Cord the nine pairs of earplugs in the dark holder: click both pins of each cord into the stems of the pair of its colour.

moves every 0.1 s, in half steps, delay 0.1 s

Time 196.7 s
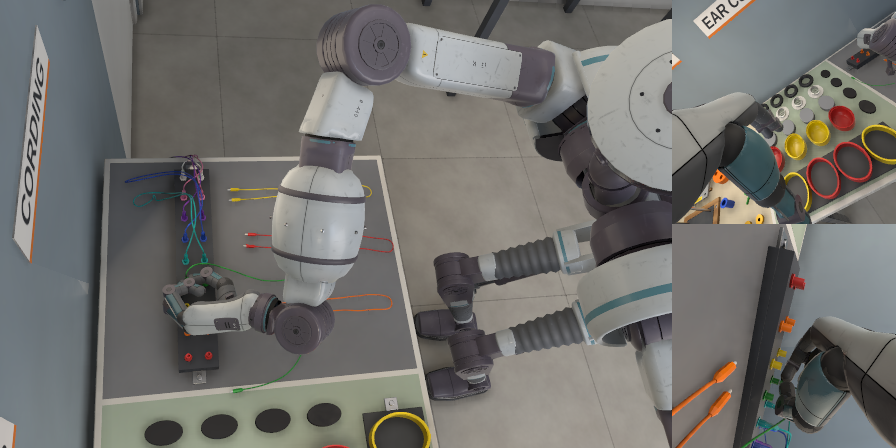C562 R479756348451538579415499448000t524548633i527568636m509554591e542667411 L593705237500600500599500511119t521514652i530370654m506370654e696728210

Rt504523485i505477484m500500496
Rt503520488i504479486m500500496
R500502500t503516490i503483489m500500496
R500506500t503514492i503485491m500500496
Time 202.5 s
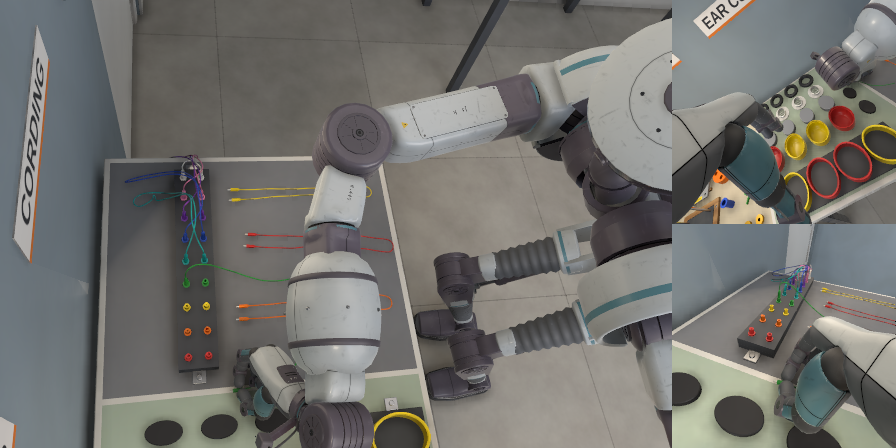C562 R507768302459591492481500598000t524547633i528568636m509554593e544700388 L593705237500600500599500511119t521514652i530370654m506370654e696727210

Rt500501499i500498498m500500499
Rt500503498i500497497m500500496
Rt501506497i501495496
R500490500i501494497m500500496
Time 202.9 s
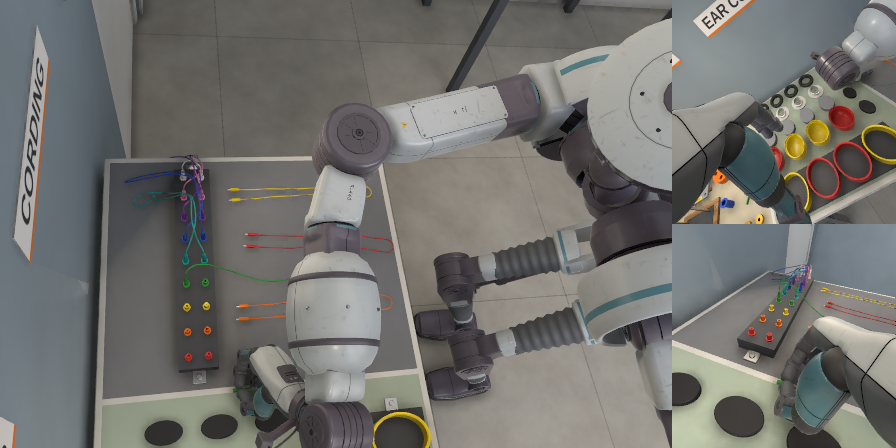C562 R507768302459591492481500598000t524547633i527568635m509554590e544700388 L593705237500600500599500511119t521514652i530370654m506370654e696727210

R500478500t500505498i501495498m500500496
R499460502498498499500t500503499i501497499m500500496
R498448503501494496500m500500496
R494434508503486488500m500500496
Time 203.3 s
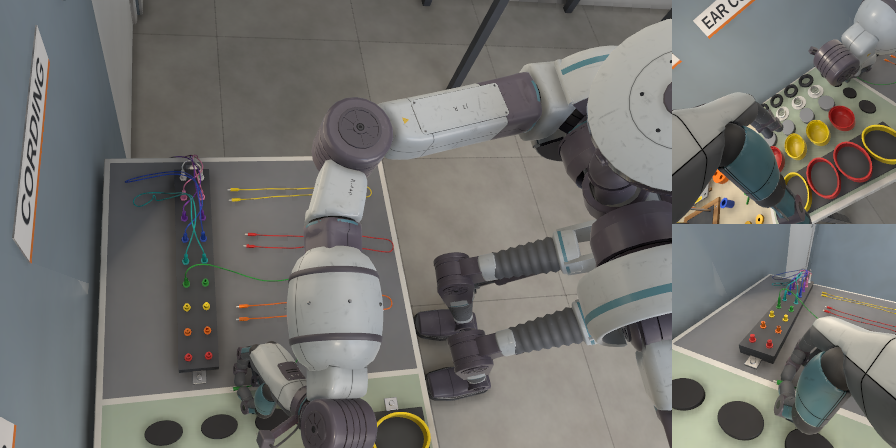C562 R507761302460591491479500598000t524547633i528568636m509554585e543696390 L592705237500600500599500511119t521514652i530370654m506370654e696728210

R489424512507476478500i500497498m500500496
R482408519511464469500i500496498
R480396523516452462500i500497498m500501498
R478386526522444460500
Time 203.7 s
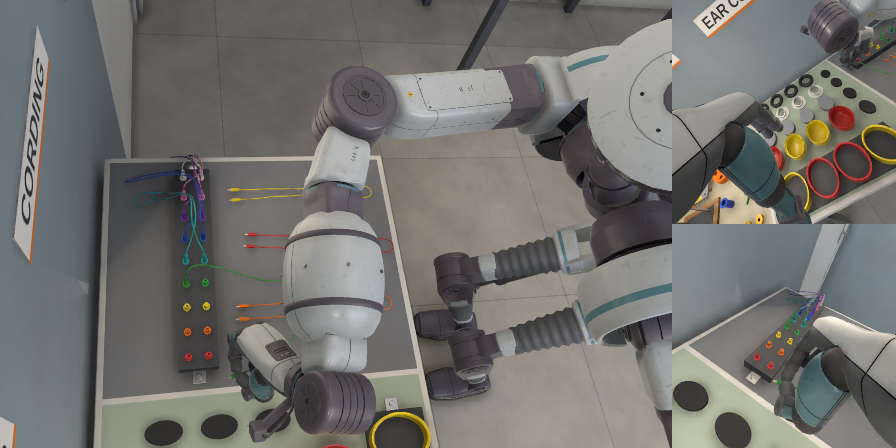C562 R505743306481598491456500590000t524547633i527568636m509555581e542682397 L592705237500600500599500511119t521514652i530370654m506370654e696728210

R475382527528440458500i501496498
R475380527534436460500
R474382528539436463500t501504498m500500499
R475386534543438468500t501505498i501495497
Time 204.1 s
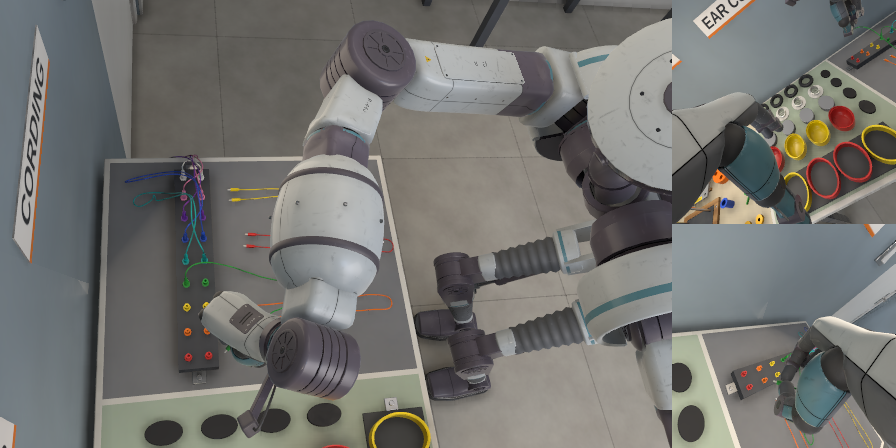C562 R501718313510599513421499562000t524547633i528568636m509555581e545664400 L592705237500600500599500511119t521514652i530370654m506370654e696727210

R474388538545438472500t501506497i501494496m500500498
R476392547545440480500
R474396553546442485500t501507497i501493496
R474400560546446492500
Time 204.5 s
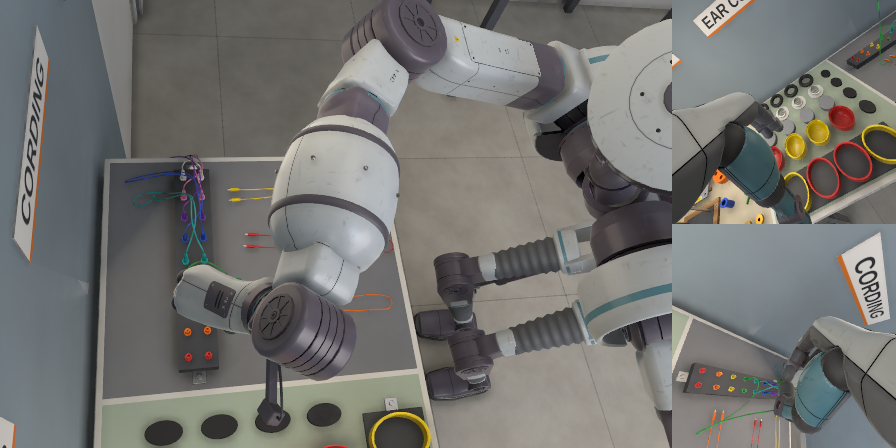C562 R496695324511586549403500523000t524547633i527568636m509555579e550648400 L592705237500600500599500511119t521514652i530370654m506370654e696727210

R474404564544448496500
R471410572542450499500
R467414574541452503500
R458422578540452508500
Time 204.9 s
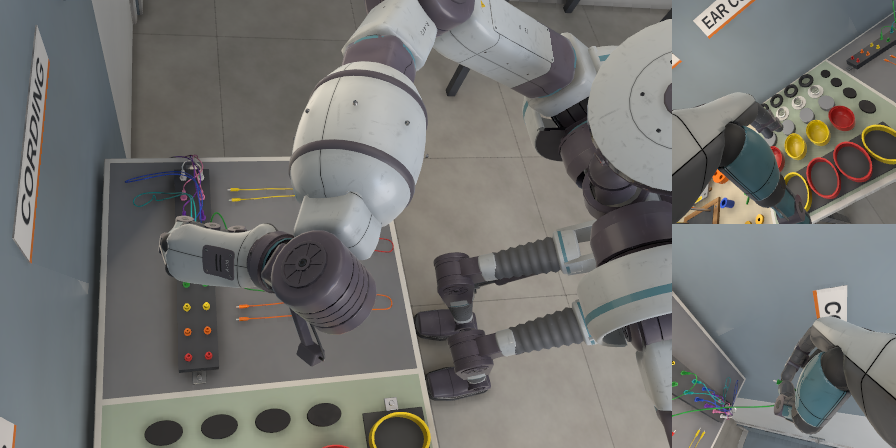C562 R489675339490567574401500486000t524547633i527568636m509555579e556634411 L593705237500600500599500511119t521514652i530370654m506370654e696728210

R445430574539452510500
R425454565534458511500
R409486552528464512500e486518568
R415542537521472509500e464556558
